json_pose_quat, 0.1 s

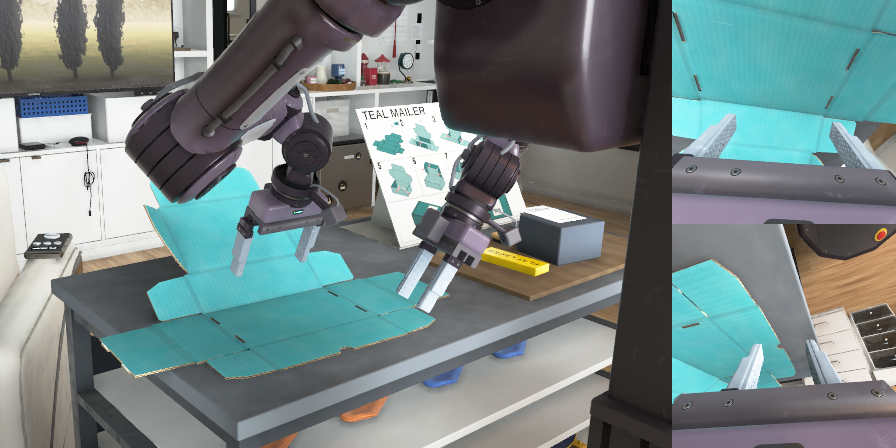R 313 -71 74, 14 52 -84, -96 28 1, 50. L 515 37 94, 39 2 -92, -1 100 2, 110. Base. Camera -388 679 462, 73 -62 -27, -64 -77 2
{"right": {"position": [0.313, -0.071, 0.074], "rotation": [0.221, -0.575, 0.769, 0.170], "gripper": 0.050}, "left": {"position": [0.515, 0.037, 0.094], "rotation": [0.201, -0.002, 0.979, 0.009], "gripper": 0.110}, "base": [0.000, 0.000, 0.000]}

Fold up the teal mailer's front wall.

{"right": {"position": [0.293, -0.064, 0.068], "rotation": [0.194, -0.634, 0.725, 0.187]}, "left": {"position": [0.516, 0.029, 0.077], "rotation": [0.186, -0.001, 0.982, 0.014]}}
